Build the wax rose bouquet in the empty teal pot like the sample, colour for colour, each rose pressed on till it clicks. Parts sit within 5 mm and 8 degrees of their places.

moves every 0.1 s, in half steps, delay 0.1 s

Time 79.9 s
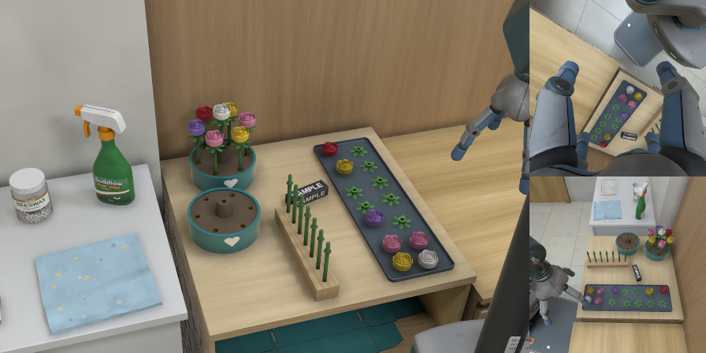C539 R614687502500600500400500496160t500407658i593500658m500593658r407500658e649631445

hold
B504500506
B514500520
B527501538
B537502553
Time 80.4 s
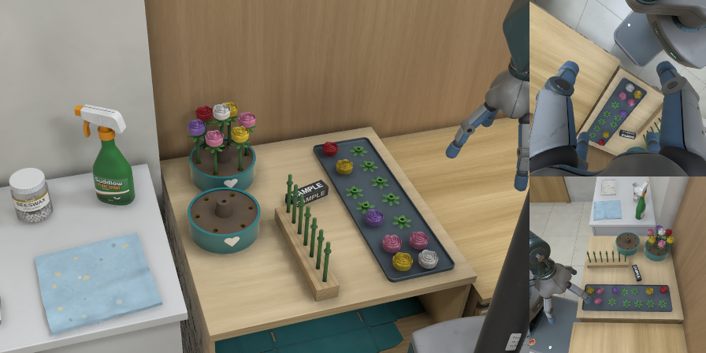C539 R610687506500600500400500492160t500407658i593500658m500593658r407500658e648631449

R497502503 B542502558
B541502555
B535502547
B524501532
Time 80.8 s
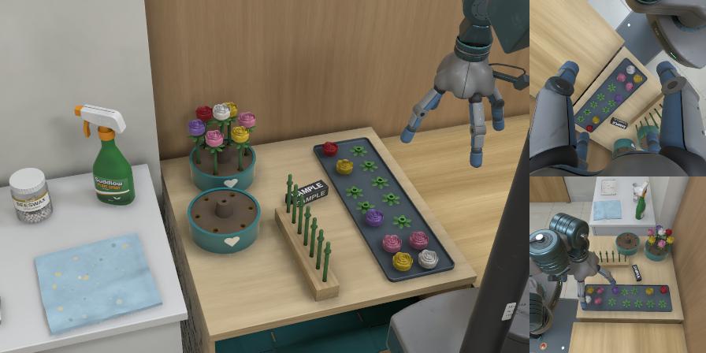C539 R593687520500600500403500477160t500407658i593500658m500593658r407500658e638631470

B510500512
R505498496
hold
hold
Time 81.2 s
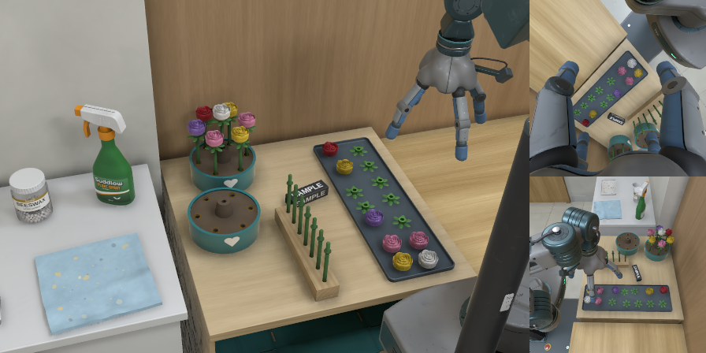C539 R586687524500600500404500471160t500407658i593500658m500593658r407500658e633631478

hold
hold
hold
hold
Re511500495
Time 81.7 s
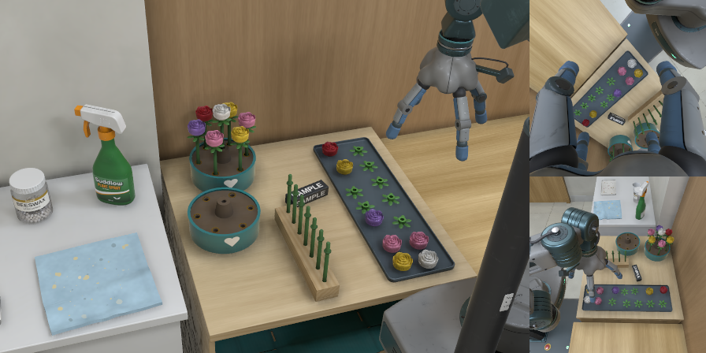C539 R586687524500600500404500471160t500407658i593500658m500593658r407500658e634631477

hold
Re515500493
R497500501t500503500i497500500m500497500r503500500
R486504493500496500500t500512500i488500500m500488500r512500500e506504487
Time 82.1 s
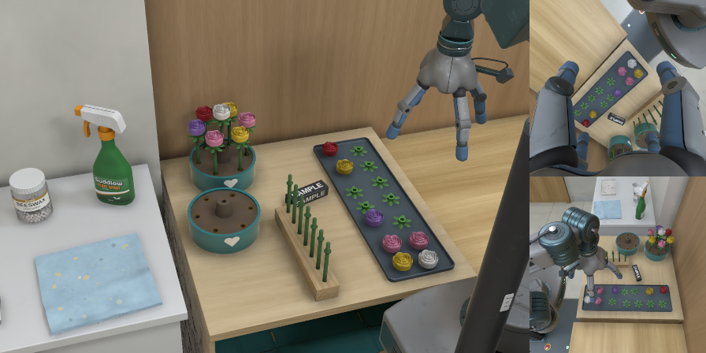C539 R586687524500600500404500471160t500407658i593500658m500593658r407500658e636631477

R470514484500492500500t500512500e492512480
R450526470500484500500t500511499i489500499m500489499r511500499e471522478
R432532461500476500500t500511499i490500499m500490499r510500499e470518494
R426536456500468500500t500512500i489500500m500489500r511500500
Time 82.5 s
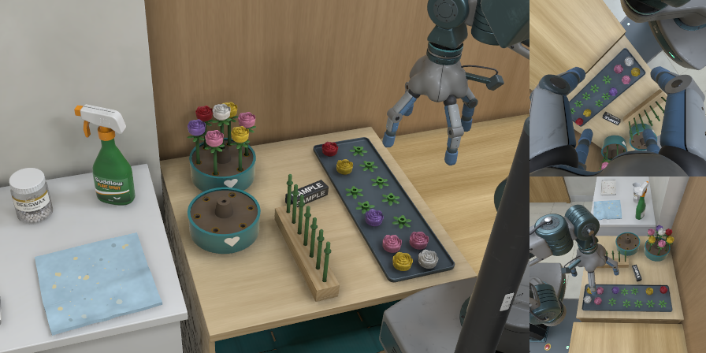C539 R580691521500600500406500465142t500420658i581500658m500581658r419500658e633633474

R427540457500466500500t500513500i488500500m500488500r512500500
R430542461500464500500t500513500i488500500m500488500r512500500
R431540462500464500500t500512500i488500500m500488500r512500500
R431538462502464501500t500512500i488500500m500488500r512500500
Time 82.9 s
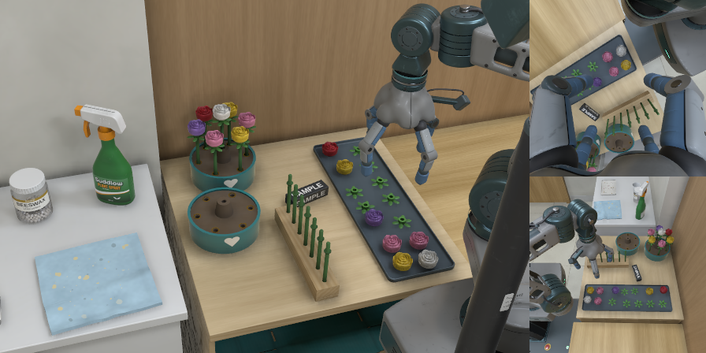C539 R564699512500600500418500443112t500436657i567500657m500567657r433500657e628633478

R431540462501466503500t500512500i488500500m500488500r512500500
R430542461499466502500t500512500i488500500m500488500r512500500
R431544460500464500500t500512500i488500500m500488500r512500500
R428546460500466500500t500512500i488500500m500488500r512500500
